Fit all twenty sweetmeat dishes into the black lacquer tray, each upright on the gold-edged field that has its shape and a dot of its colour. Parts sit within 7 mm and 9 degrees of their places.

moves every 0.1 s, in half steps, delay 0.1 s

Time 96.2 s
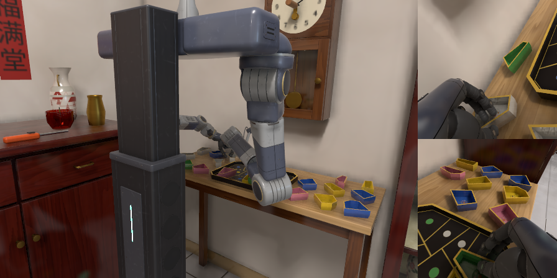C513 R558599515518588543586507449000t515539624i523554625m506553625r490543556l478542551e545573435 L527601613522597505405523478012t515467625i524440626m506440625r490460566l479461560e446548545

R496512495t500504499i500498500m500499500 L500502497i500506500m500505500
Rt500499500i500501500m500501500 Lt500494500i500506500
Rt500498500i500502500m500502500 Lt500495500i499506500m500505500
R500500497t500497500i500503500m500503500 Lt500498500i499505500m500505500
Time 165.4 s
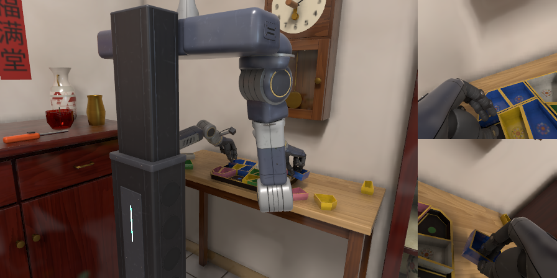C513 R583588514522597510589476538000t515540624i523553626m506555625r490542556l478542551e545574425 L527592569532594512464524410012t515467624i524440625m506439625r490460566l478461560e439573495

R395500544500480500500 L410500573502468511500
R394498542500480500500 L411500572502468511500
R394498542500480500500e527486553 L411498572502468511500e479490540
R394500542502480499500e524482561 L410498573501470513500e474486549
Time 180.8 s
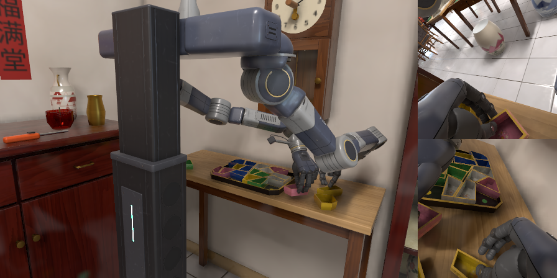C513 R618597507477597489459501591013t515533625i524561625m506561625r490541564l478540558e589549438 L585595489500600501480499598000t515461624i524447625m507447625r490460560l478460554e509531525

R494478500507502486500 L486466515500474500500r500499497l500499498
R494490500510502478500r500500501l501499501 L476476524500458500500
R492498499513504473500 L468482533500448500500e433508563
R492510499510504475500 L464490541500440500500r500499499l500499499e426506561
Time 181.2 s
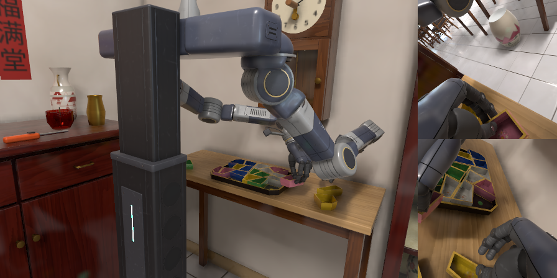C513 R618593507489599495461500592013t515533625i524561625m506561625r490540566l479539559e586553433 L582589494500600501457499590000t515461624i524447625m507447625r490459557l478459552e501531535

R494520500507502483500 L461496544500436500500e424508553
R497516500503500492500 L460498545498436501500e425506544
L458498547498436501500r500498499
R499500498 L458498547500436500500
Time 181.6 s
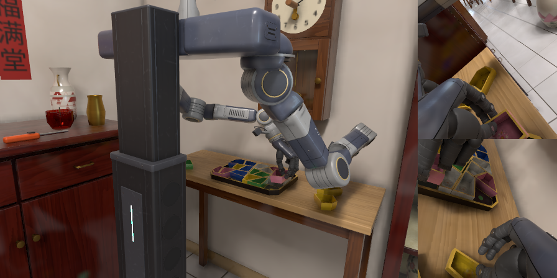C513 R618596508500600500462500592013t515533625i524561625m506561625r490540566l479539560e581558429 L574588504500600501420499560000t515461624i524447625m507447625r490458556l478458551e484532547

L460498545500436500500
L460498545500436503500
L460498548500436503500
L461498550501436502500
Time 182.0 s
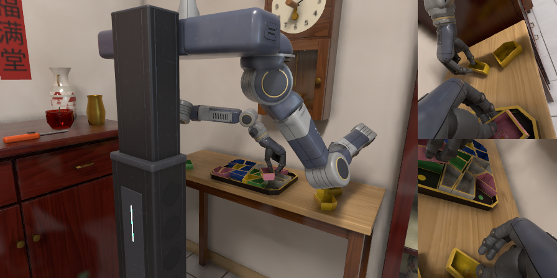C513 R618596507500600500462500592013t515533625i524561625m506561625r490540566l479539560e580558429 L565588515499600500401499515000t515461624i524447625m507447625r490457556l478458551e470535552

L460500548501436502500e462528490
L460500548500434500500e468526488
L460500548500434500500e477526486
L460500548500436503500
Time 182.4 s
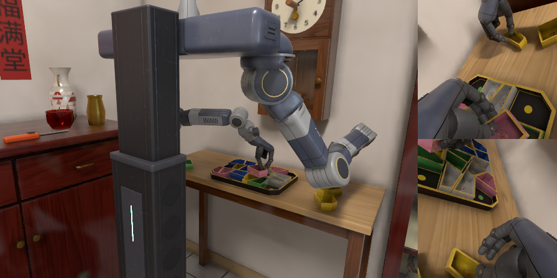C513 R618596508500600500462500592013t515533625i524561625m506561625r490540566l479539560e581558429 L556588526499600499406499466000t515461624i524447625m507447625r490457556l478458551e460541550

L460498548500436503500
L460498548500436503500
L460500548501436502500e500518484
L460500548501436502500e504514486
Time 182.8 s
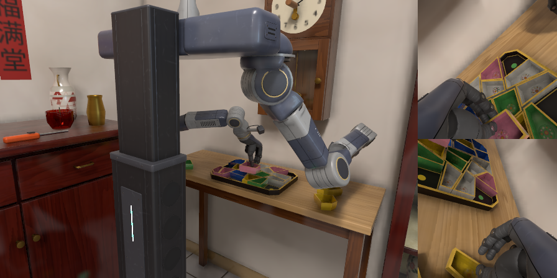C513 R618596508500600500462500592013t515533625i524561625m506561625r490540566l479539560e581558429 L548588536499600498433498426000t515461624i524447625m507447625r490457556l478458551e457547546

L460500548498436501500e508514488
L458502547498436501500e511512488
L460500548498436501500e512510490
L461498547498436501500e515508490
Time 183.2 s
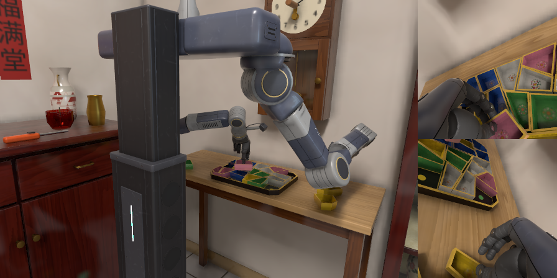C513 R618596508500600500462500592013t515533625i524561625m506561625r490540566l479539560e580558429 L539588547500600497476498403000t515461624i524447625m507447625r490457556l478458551e457551543

L460500545501436502500e516506491
L458500547501436502500e516504494
L460498548500436500500e516502497
L461498547498438501500e517500498
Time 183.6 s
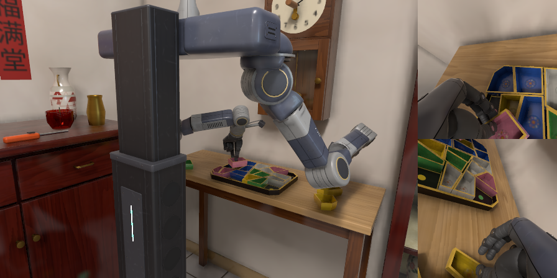C513 R618596508500600500462500592013t515533625i524561625m506561625r490540566l479539560e580558429 L531588558501600497526497403000t515461624i524447625m507447625r490457556l478458551e460552540

L461500544498438501500e512470526
L464502541500440500500e504434557
L467500539500444500500e504428557
L475504527500456500500e506456532
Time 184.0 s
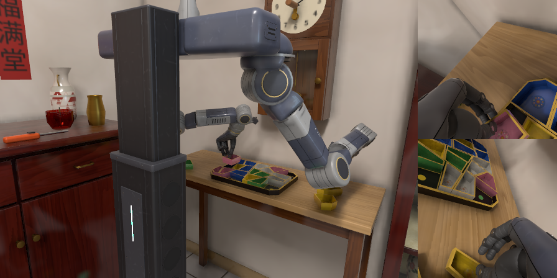C513 R618596508500600500462500592013t515533625i524561625m506561625r490540566l479539560e581558429 L523588568502600498566497425000t515461624i524447625m507447625r490457556l478458551e462546546

L485508513500472500500e505484509
L493506504500486500500e504494502
hold
hold
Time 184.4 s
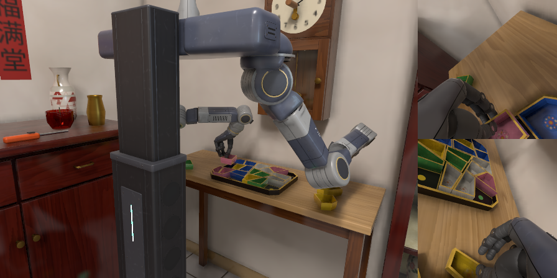C513 R618596508500600500462500592013t515533625i524561625m506561625r490540566l479539560e581558429 L520590571503600498579497439000t515461624i524447625m507447625r490457556l478458551e463540550

hold
hold
Re506496495
Re517488486
Re526480475
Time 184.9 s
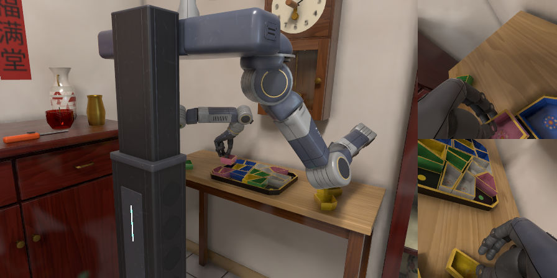C513 R618597508500600500462500592013t515533625i524561625m506561625r490540566l479539560e581558429 L520590571502600498579497439000t515461624i524447625m507447625r490457556l478458551e463540550

Re530474474
Re530470474 L497498500
Re532468475
Re531466478
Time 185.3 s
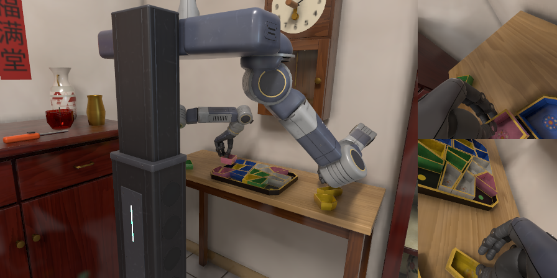C513 R618596508500600499462501592013t515533625i524561625m506561625r490540566l479539560e587553423 L520590571503600498579497439000t515461624i524447625m507447625r490457556l478458551e463540550

Re530464479
Re530460482
R497498500e529458485
Re529456488
